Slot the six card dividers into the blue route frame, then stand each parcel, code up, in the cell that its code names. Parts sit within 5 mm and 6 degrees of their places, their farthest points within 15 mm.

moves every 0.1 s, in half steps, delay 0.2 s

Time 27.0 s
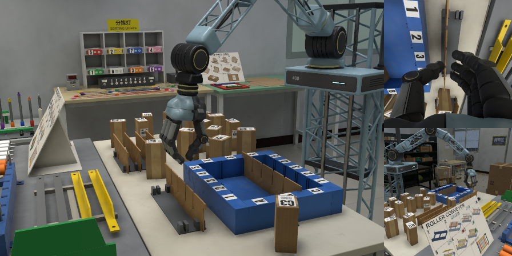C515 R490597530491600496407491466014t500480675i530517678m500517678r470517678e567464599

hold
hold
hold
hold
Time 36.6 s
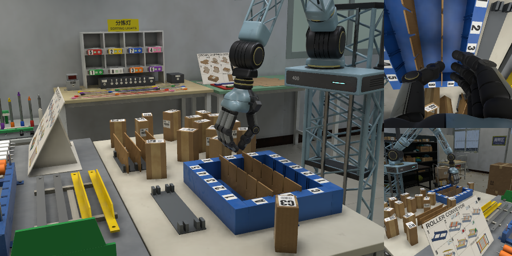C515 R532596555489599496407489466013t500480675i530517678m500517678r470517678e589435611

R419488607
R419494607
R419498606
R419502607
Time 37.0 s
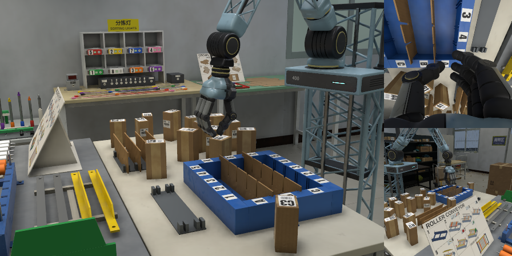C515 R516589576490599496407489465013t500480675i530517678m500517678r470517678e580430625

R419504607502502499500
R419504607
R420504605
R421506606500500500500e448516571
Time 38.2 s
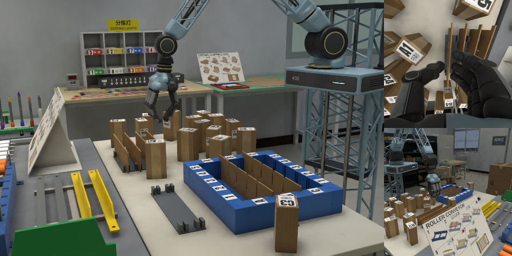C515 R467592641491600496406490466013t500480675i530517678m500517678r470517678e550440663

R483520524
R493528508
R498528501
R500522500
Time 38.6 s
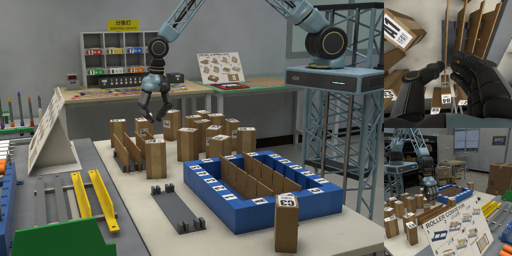C515 R459595653491600496406490466013t500480675i530517678m500517678r470517678e545444668

R500512500500500500500
R502504499
hold
hold
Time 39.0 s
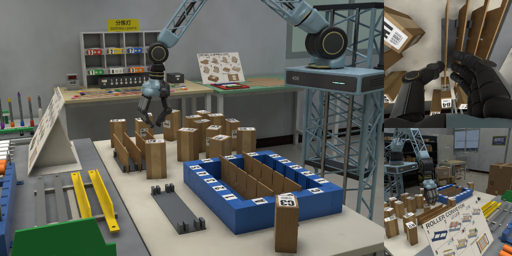C515 R458600653491600497406490466013t500480675i530517678m500517678r470517678e543447668

hold
R500512500i500499500m500499500r500499500
R501526502t500501500m500499500
R501550502t500506498i500497499m500497499r500497499
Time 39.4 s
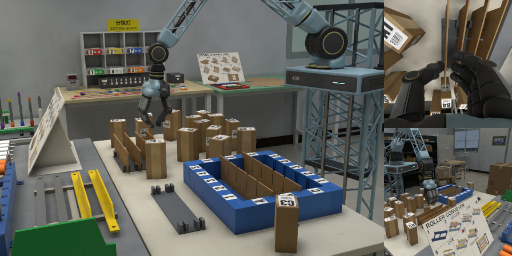C515 R459600653491600497406490466013t500480675i530517678m500517678r470517678e543447668

R501564502t500502500i500499500m500499500r500499500
R503564501t500504499i500498500m500498500r500498500
R503552501t500498501i500500501m500501501r500500501
R501534502t500502501i500497500m500497500r500497500
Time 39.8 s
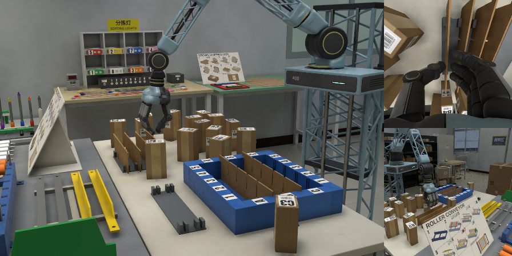C515 R459607653491600497406490466009t500483675i530516677m500516677r470516677e539452667

R500524500t500502501i500496500m500496500r500496500
Rt500503501i500495500r500495500
Rt500504500i500496500m500496500r500496500
Rt500505500i500495500m500496500r500496500
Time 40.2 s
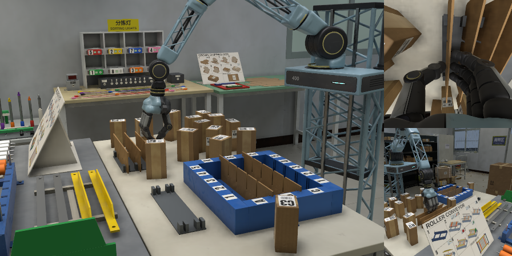C515 R459617653491600497406491466007t500484675i530514678m500514678r470514678e535457667

Rt500500499m500496500r500499500
Rt500504498i500498499m500499499r500498499
Rt500513494i500494497m500495497r500493497
Rt500522489i500491495m500491495r500489495
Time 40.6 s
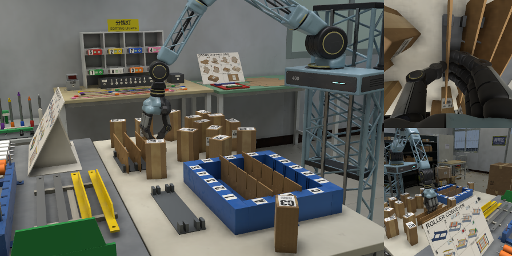C515 R459618653491600497406490466001t500486676i530510678m500511678r470511678e535458667

R500488500t500523488i500489495m500489495r500489495
R500470500r500489495
R500444500i500489495
R502424499
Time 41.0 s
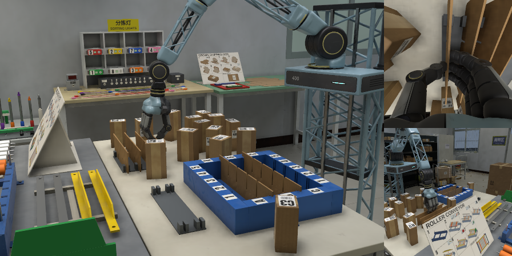C515 R459617653491600497406490466000t500488675i530509678m500509677r470509678e535457667

R502400499t500521489
R502382499
R504374496500502500500
R510380488500506500500
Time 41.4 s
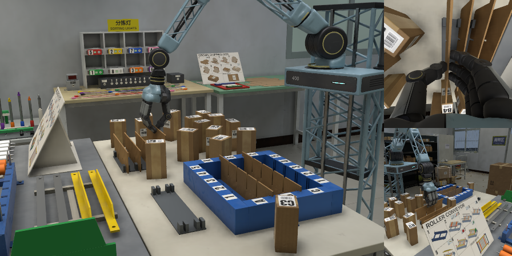C515 R459602653491599496406490466000t500488675i530509678m500509677r470509677e542448668

R524400468499512498500
R540426446499518498500
R560460423499528498500
R574482407500534500500
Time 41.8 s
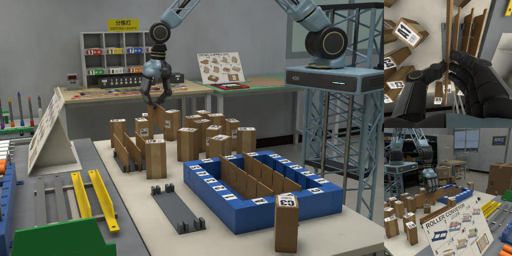C515 R461578650490599496405489470000t500488675i530509678m500509677r470509678e555434667

R582498396499538498500
R584502395499538498500
R582504396500538500500
R581504399500538500500
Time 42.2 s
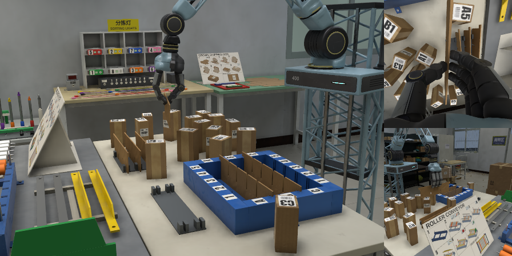C515 R476573632490599498401490492000t500488675i530509678m500509677r470509678e566427655

R581502399499538498500
R580502400499538498500
R581504399500536500500
R581504397498536501500
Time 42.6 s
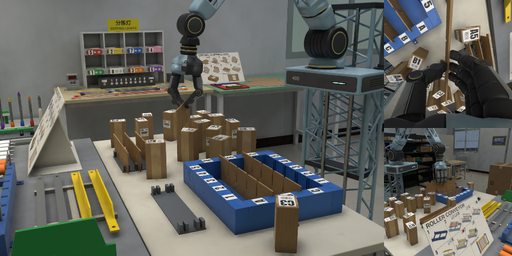C515 R493573611490599500402490520000t500488675i530509678m500509677r470509678e577424640

R581504399498538501500
R581504402498538501500
R581504399500538500500
R582504396500538500500
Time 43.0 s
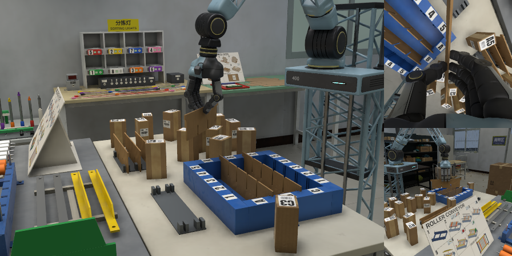C515 R507574593490599501410490542000t500488675i530509678m500509677r470509678e589424627

R581506394498538501500
R583506394498538501500
R586508394498540501500
R584512395498540501500
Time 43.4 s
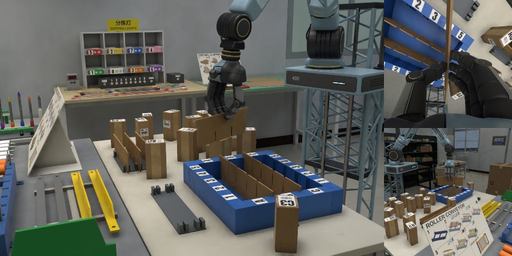C515 R526575569490599504427490567000t500488675i530509678m500509677r470509678e602426614

R581518399498538501500
R575524404498534501500
R566532418500530500500
R554540433500526500500
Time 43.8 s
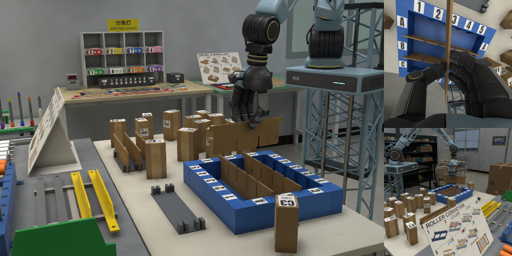C515 R544578548491599506449490585000t500488675i530509678m500509677r470509678e615432601

R536548455498516501500e514536462
R517552476498508501500e499530471
R505544493
R500532500
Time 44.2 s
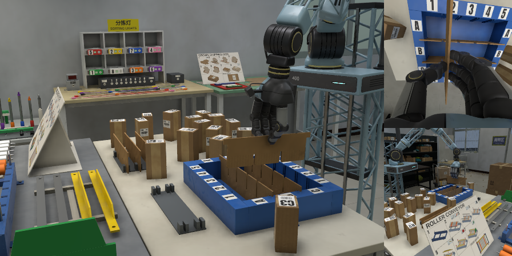C515 R556586533492599508465490593000t500488675i530509678m500509677r470509678e622441590

R501516502
R499506503
hold
hold
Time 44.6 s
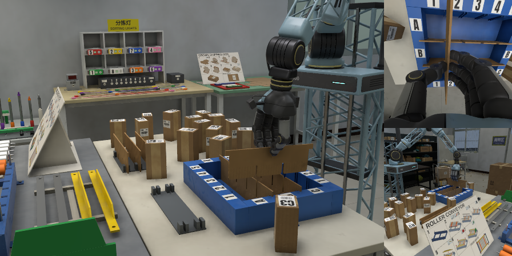C515 R556593532492599508466490594000t500488675i530509678m500509677r470509678e621445587

hold
R501506502498502501500
R504516503
R504522503
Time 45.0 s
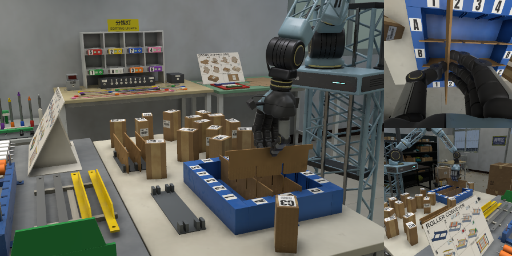C515 R556593532492599507466490594000t500488675i530509678m500509677r470509678e621445587

R501520502
R498518501
R500514500
R504514500t500520490i500488494r500488495
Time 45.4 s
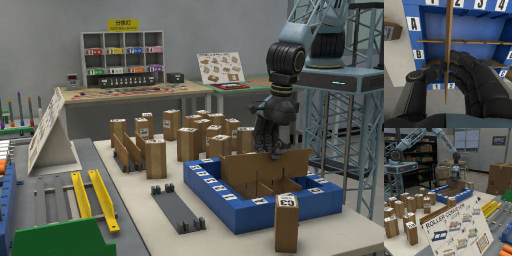C515 R557597533492599507467491594000t500488675i530509678m500509677r470509677e620446586

R508510503
R509508504
R508506503
R504508500501500497500
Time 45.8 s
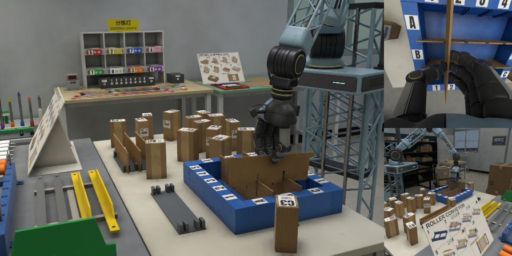C515 R557599533492599507467491594000t500488675i530509677m500509677r470509677e620447585

R500512500501500493500
R496516500503498492500
R493518499
R495520498502500495500
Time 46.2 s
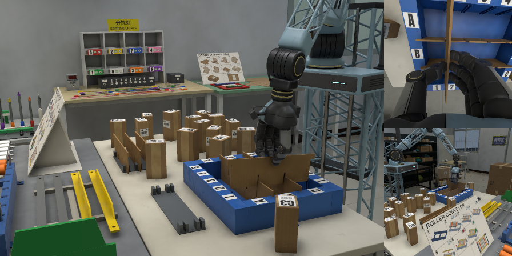C515 R558601533494600507467491594000t500488675i530509677m500509677r470509678e619448585

R495520498
hold
hold
hold
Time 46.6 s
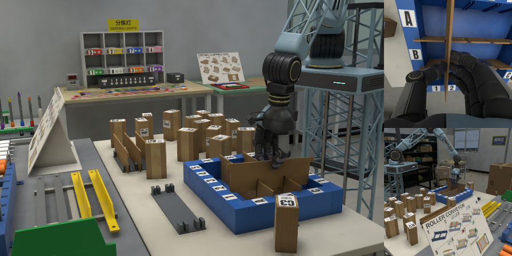C515 R558604533497600508466491594000t500488675i530509677m500509677r470509678e616451583

hold
R492496497
R492482497
R494472496500500500500
R496466497499500503500
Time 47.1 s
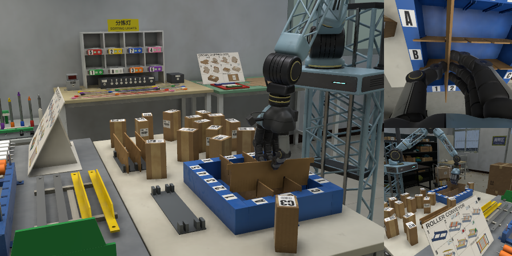C515 R558604533496600508466491594000t500488675i530509677m500509677r470510678e616450583

R500466500498500505500
R501468502498500505500
R500472500498498505500
R502478499
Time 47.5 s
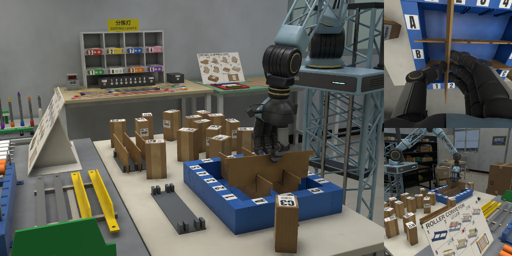C515 R557598533495600507467491594000t500488675i530510677m500509677r470509678e618447586

R502486499499500503500
hold
hold
R498500501
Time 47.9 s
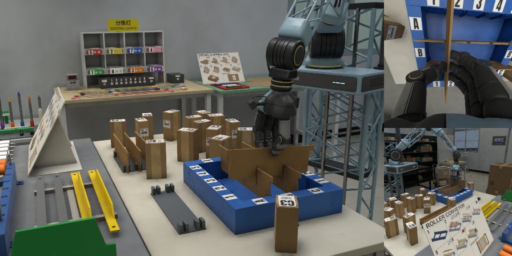C515 R557593533492599506466491594000t500488675i530510677m500509677r470509678e621444588

R498502501
R501508502501500502500
R503518501503498501500
R504522500
R502522499
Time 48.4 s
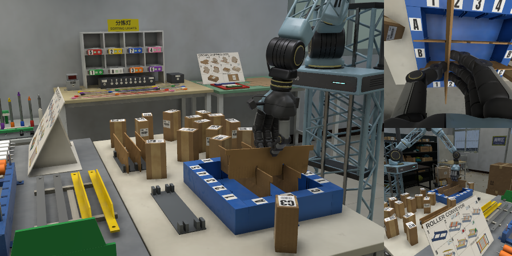C515 R557594533492599506467491594000t500488675i530510677m500509677r470509678e621444587

R500518500
R501514502
R504512503
R506510504
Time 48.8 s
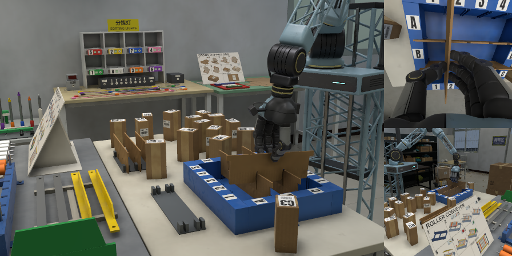C515 R557598533491599507466490593000t500488675i530510677m500509677r470509678e621447585

R508506503t500520491i500488496r500487494
R508504503
R504506503501500497500
R500510500502500495500
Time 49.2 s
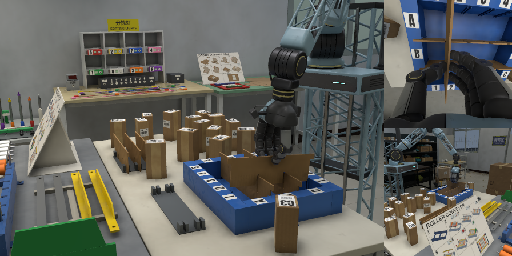C515 R558600533491599507466490593000t500488675i530510677m500509677r470509678e621448584

R495514498503500492500
R495514498
R496516500502500495500
R495516498
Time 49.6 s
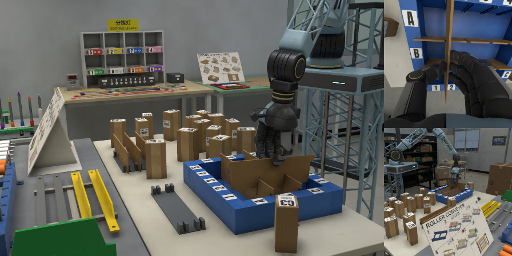C515 R558602533494599508466490593000t500488675i530510678m500510677r470509678e619449584

R496512500
hold
hold
hold
